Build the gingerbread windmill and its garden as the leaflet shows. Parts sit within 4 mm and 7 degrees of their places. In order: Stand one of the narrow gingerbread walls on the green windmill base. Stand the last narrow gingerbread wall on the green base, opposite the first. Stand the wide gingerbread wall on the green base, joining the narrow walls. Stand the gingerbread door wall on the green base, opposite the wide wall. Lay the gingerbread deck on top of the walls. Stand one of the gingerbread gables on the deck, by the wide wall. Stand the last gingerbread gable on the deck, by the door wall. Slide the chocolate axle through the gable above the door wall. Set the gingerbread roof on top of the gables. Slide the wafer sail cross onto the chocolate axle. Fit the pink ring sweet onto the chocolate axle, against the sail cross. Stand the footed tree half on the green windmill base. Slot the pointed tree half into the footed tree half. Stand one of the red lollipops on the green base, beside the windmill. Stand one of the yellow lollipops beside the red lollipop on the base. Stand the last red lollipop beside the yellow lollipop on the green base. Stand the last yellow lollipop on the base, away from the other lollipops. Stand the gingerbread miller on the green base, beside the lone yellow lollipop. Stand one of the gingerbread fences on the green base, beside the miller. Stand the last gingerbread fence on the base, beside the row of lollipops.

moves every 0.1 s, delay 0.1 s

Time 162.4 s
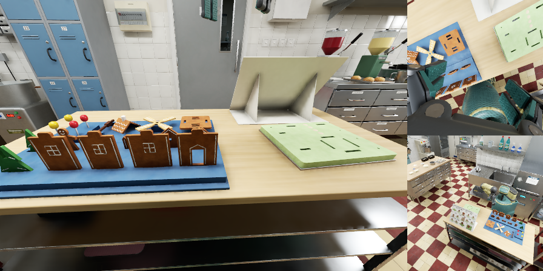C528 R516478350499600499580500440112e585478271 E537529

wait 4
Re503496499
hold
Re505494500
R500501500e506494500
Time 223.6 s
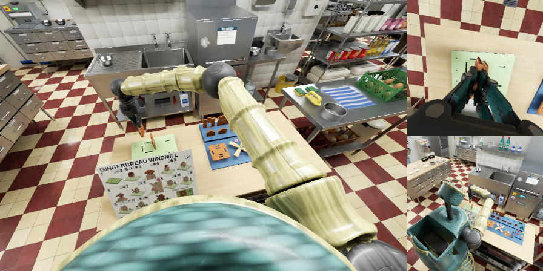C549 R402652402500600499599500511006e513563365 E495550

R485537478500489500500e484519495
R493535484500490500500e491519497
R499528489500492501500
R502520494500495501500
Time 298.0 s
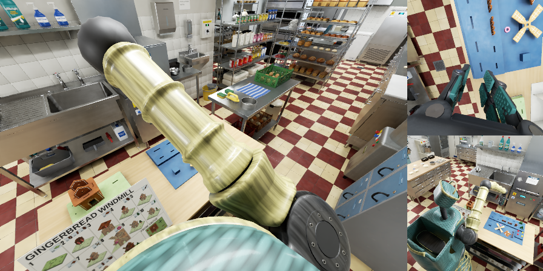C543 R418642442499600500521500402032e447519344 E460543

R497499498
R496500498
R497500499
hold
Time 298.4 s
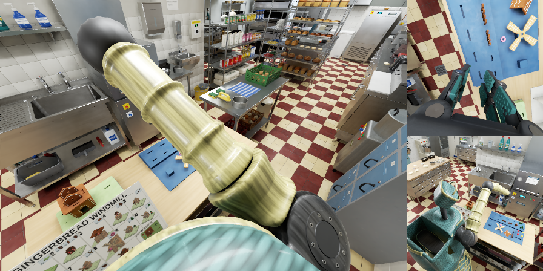C543 R417641442499600500521500402032e447519344 E460543

hold
hold
hold
hold
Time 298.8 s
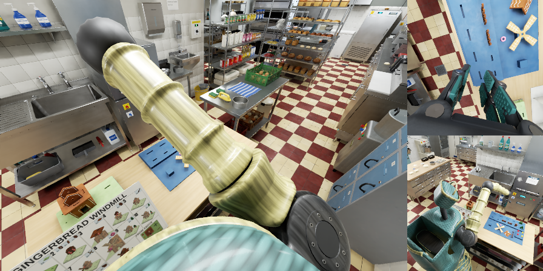C543 R417641442499600500521501402032e447519344 E460543

R500503500e500503500
R500509500e500509500
R500516500e500516500
R500522500e500521501
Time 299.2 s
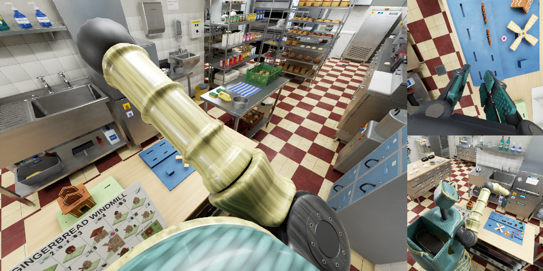C542 R417642442499600500521501402032e447520344 E460543

R500525499e500523501
R500524499e500523501
R500522499e500522500
R500520500e500521500
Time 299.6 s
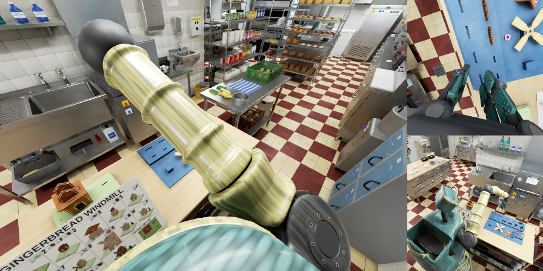C543 R417643442499600500521500402032e447520345 E460543

R500520500e500521500
R500521500e500521500
R500521499e500521500
R500519499e500520499
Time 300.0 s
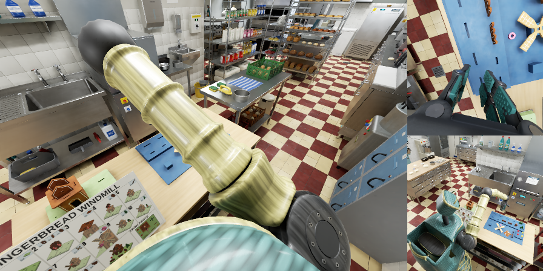C543 R417643442499600500521501402032e447520345 E460543

R500515500e500518498
R500509500e501512498
hold
hold
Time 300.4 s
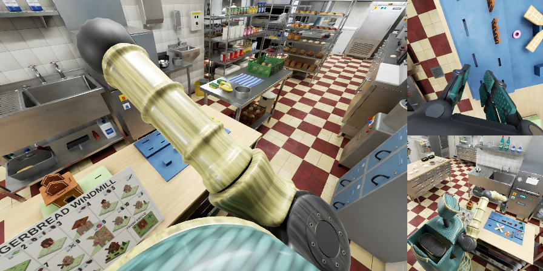C543 R417641442499600500521500402032e447519344 E460543

hold
hold
hold
E507500
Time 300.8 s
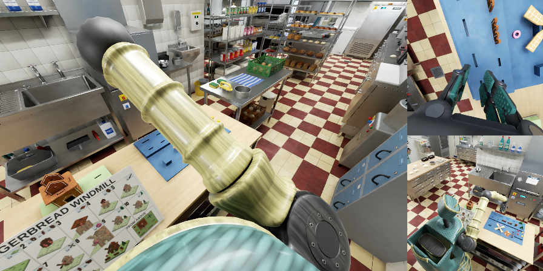C543 R417641442499600500521501402032e447519344 E460543

E530501
E561504
E590506
E602507
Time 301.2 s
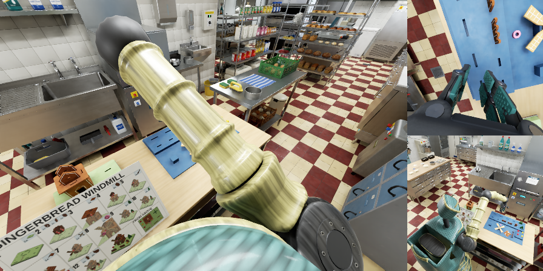C543 R440641450499600500511501401032e460519349 E466543

E593506
E565504
hold
hold
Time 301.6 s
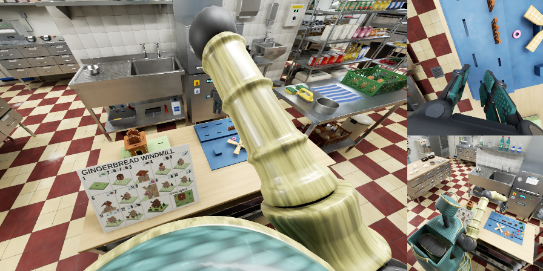C544 R530641456500600501471501404032e509519356 E489545

hold
hold
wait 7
R501500500
hold
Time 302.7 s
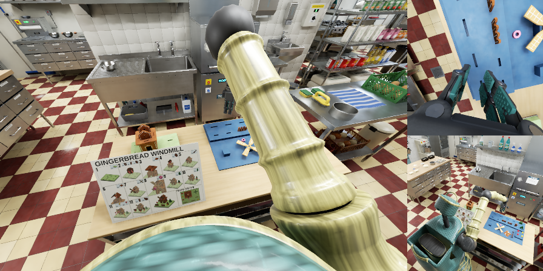C544 R541641454500600501466501406032e515519355 E492545

hold
hold
hold
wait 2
R512501492500493500500
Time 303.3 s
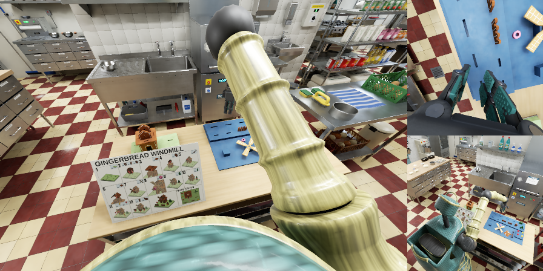C544 R542641454500600501466501406032e515519355 E492545

R525502484500486500500
R531503479500484500500
R531504478500483500500
R529504478500482500500
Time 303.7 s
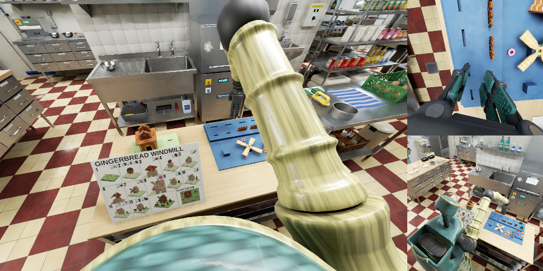C544 R552642447500600501486501401032e521514355 E492545

R528504476499482500500
R528504474499483500500
R527505473500483500500
R526505472500482500500
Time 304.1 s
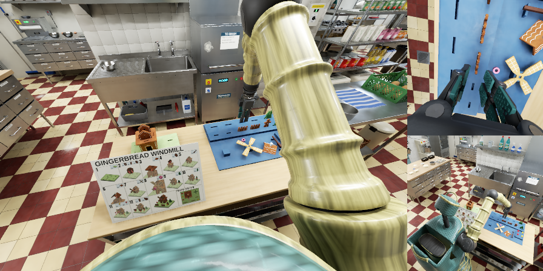C544 R565644436499600501513501401032e533506353 E492545

R525506471499482500500
R524506471499483500500
R524506471500483500500
R524506471500483500500
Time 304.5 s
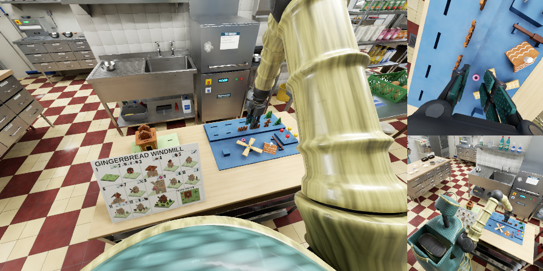C545 R576647424499600501540501408032e547499350 E492545

R525507472499483500500
R527507474499482500500
R528507475500482499500
R528507475500483500500
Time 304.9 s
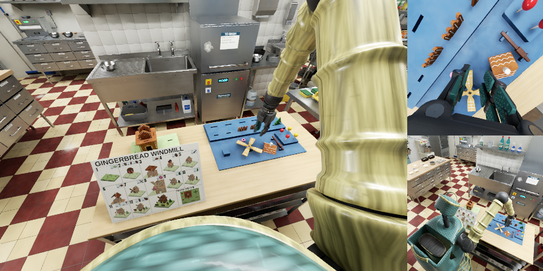C545 R587651411499600500563501422032e562495347 E492545

R527507475500484500500
R524507476500485500500
R519506478499487500500
R512505484499491499500
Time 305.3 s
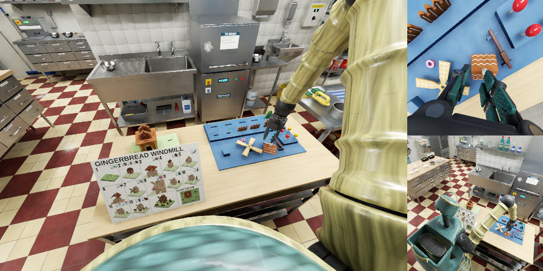C544 R598654401498600501580502440032e577493343 E492545

R507503489500494499500
R503501495
R501500498500499500500
hold
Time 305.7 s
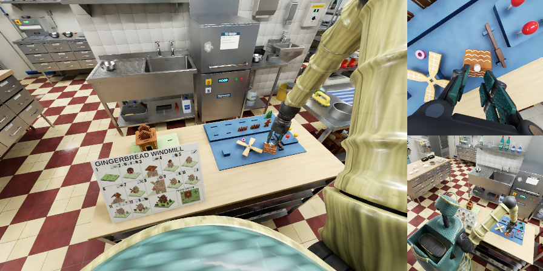C544 R602655397499600501584501446032e582492341 E492545

hold
hold
hold
hold
R500510500
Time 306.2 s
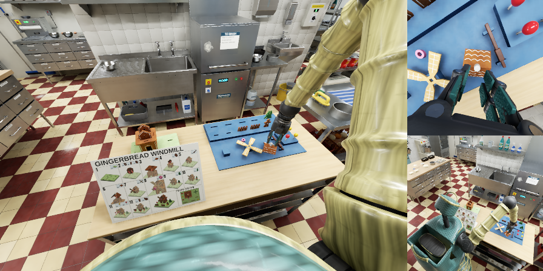C544 R601655397499600501585501447032e583492341 E492545

R500519500
R500520500
R500515500500501500500
R499508499
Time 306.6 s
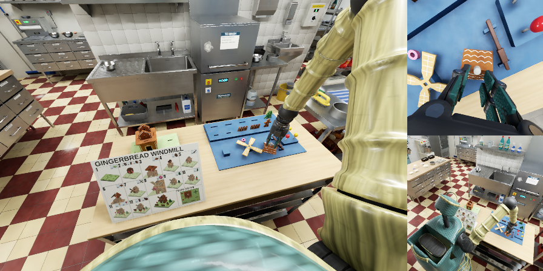C545 R602662397499600500585501447032e583497344 E492545

hold
hold
R500499500500500500476
hold
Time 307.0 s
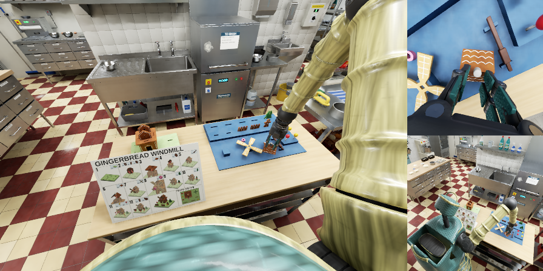C544 R602664397499600500584501446032e584498346 E492545

hold
hold
R498499501
R494497507
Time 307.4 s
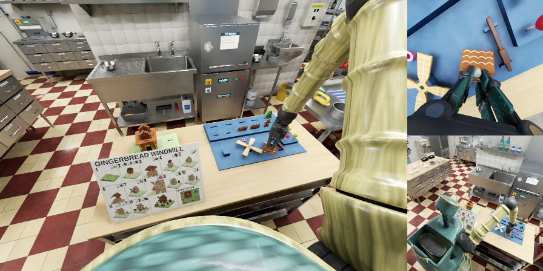C544 R602664397499600500584501446015e584498346 E492545

R490496512
R489499514
R490502513
R494502508
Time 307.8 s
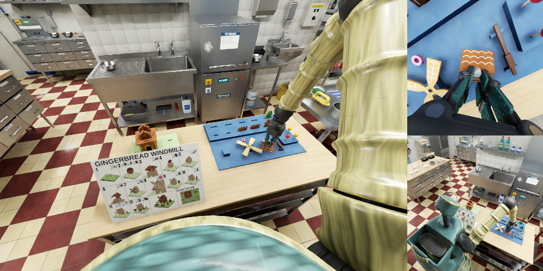C544 R598663401499600500584501446015e581499347 E492545

R498501502
hold
hold
R500499500500500500514
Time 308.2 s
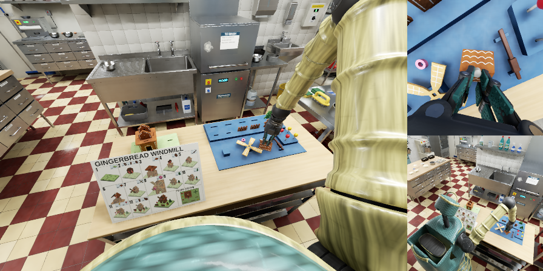C544 R597664403499600500584501446014e579500348 E492545

hold
hold
hold
R499498500
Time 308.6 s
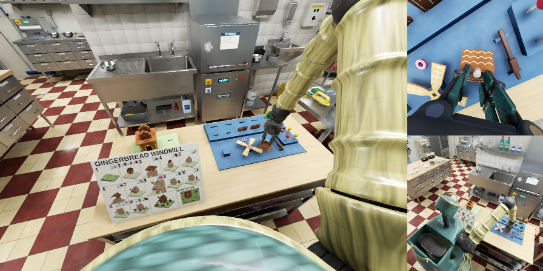C544 R597664403499600500584501446029e579500348 E492545

R499489500
R500479499500499499500
R503479499500495499500
R507485499500490500500
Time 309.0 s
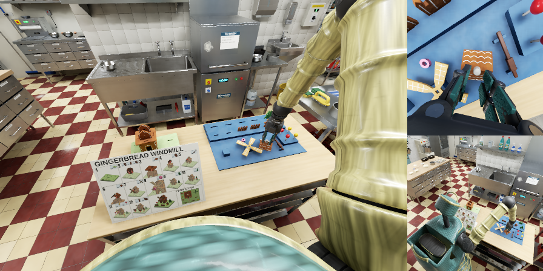C545 R597659403499600500584501446029e578497346 E492545

R514493499500485500500
R520499499500482500500
R521502498499481500500
R520504497500481500500
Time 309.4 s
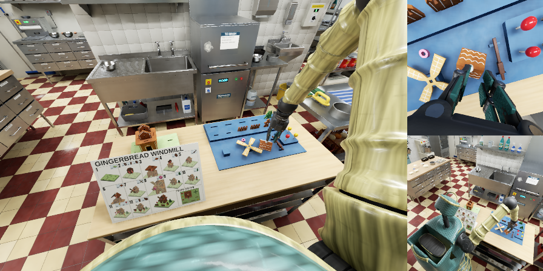C545 R603655403499600500594501466029e585495342 E492545

R519505496500481500500
R519506495500482500500
R519507495500482500500
R518507495500482500500
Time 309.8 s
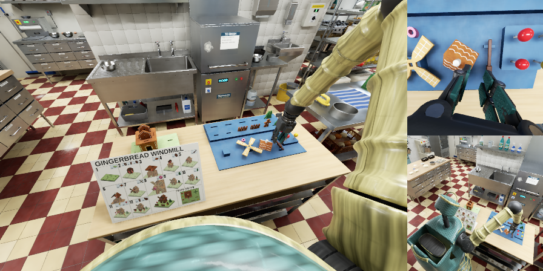C544 R612657402499600500600501494029e598497340 E492545

R515505496500484500500
R512504498500487500500
R509503499500492500500
R506502500500496499500
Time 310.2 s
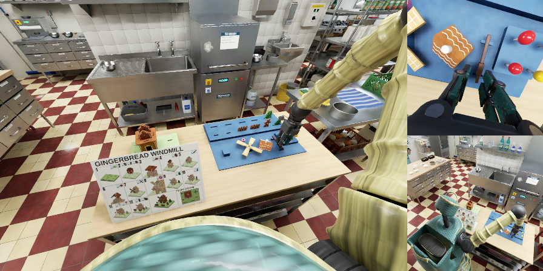C544 R619660400498600500598502519029e607501337 E492545

hold
R500500500
hold
hold
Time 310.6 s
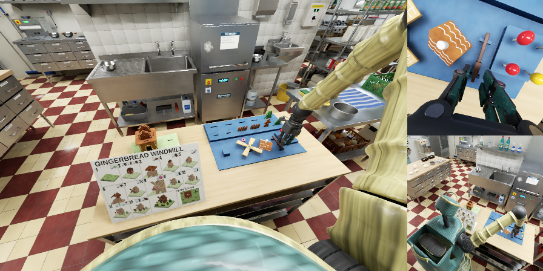C545 R620661400499600500598501522029e609501337 E492545

hold
Re511501494
Re522504490
Re525505488
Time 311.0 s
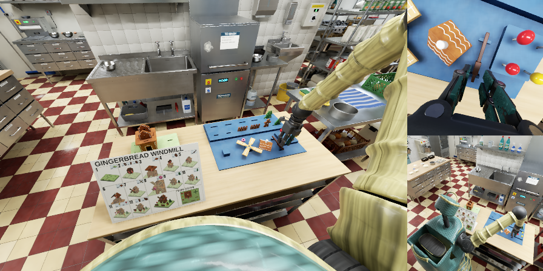C545 R621661400499600500598501522029e611502336 E492545

Re525506487
Re525508487
R499499500e526509487
Re527510486
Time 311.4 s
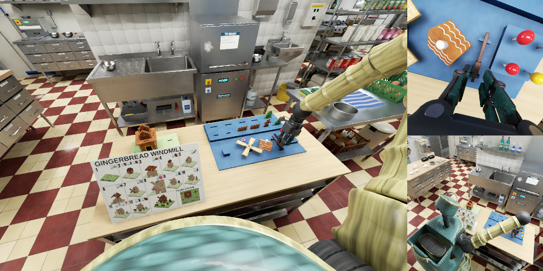C545 R620661400499600500598501522029e621505331 E492545

Re528512485
R500500500501500500500e528515485
Re521511488
hold
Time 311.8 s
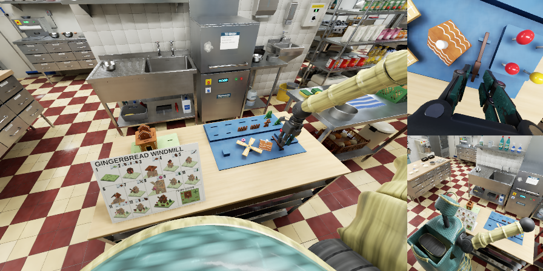C545 R620661400499600500597501522029e633510325 E492545

hold
hold
hold
hold
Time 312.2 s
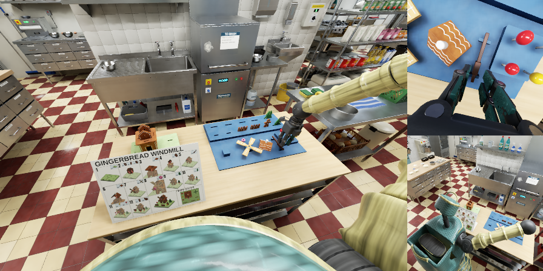C545 R620661400499600500598501522029e636512323 E492545

hold
hold
hold
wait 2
R499499500
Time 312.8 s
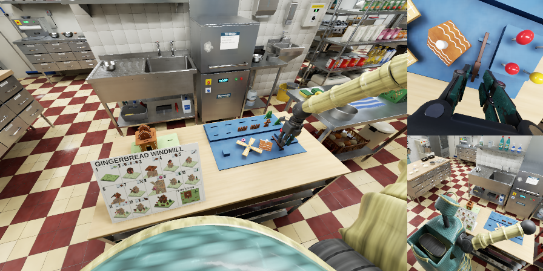C545 R620661400499600500598501522029e636512323 E492545

hold
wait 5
R499506499
R499513499
R499516500
